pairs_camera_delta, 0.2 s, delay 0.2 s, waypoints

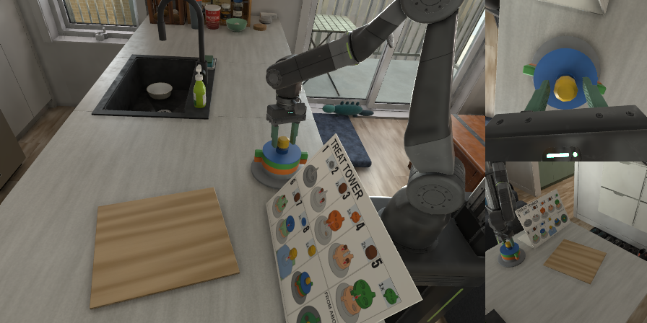R 130 -63 964, -1 85 52, -94 17 -30, 54. Base. Camera 697, 5 -76 -65

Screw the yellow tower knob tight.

position x=+0 y=-1 z=+3 rotation rx=+7.6 ry=-11.7 rz=-6.4 | base forward=+0 left=+0 turn_left=+0.0
